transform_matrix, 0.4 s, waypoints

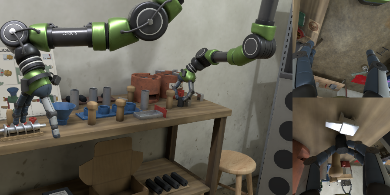R 450 -294 46, -4 41 -91, -100 0 4, 24, tips 0 -20 144, 12 21 146, -12 21 146. L 442 594 138, 0 0 -100, -100 0 0, 126, tips 0 75 145, 12 -74 147, -12 -74 147. Base. Camera -224 1122 457, 51 -82 -26, -84 -54 8
right matrix: -0.012 -0.999 -0.036 0.450 -0.913 -0.004 0.407 -0.294 -0.407 0.038 -0.913 0.046; gripper: 0.024; thumb: 0.000 -0.020 0.144; index: 0.012 0.021 0.146; middle: -0.012 0.021 0.146
left matrix: 0.000 -1.000 -0.002 0.442 -1.000 0.000 -0.002 0.594 0.002 0.002 -1.000 0.138; gripper: 0.126; thumb: 0.000 0.075 0.145; index: 0.012 -0.074 0.147; middle: -0.012 -0.074 0.147
base: 0.000 0.000 0.000

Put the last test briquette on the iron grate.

right matrix: -0.012 -0.999 -0.036 0.455 -0.913 -0.004 0.407 -0.292 -0.407 0.038 -0.913 0.079; gripper: 0.009; thumb: 0.000 -0.007 0.140; index: 0.012 0.010 0.143; middle: -0.012 0.009 0.143
left matrix: 0.000 -1.000 -0.003 0.442 -1.000 0.000 -0.003 0.594 0.003 0.003 -1.000 0.137
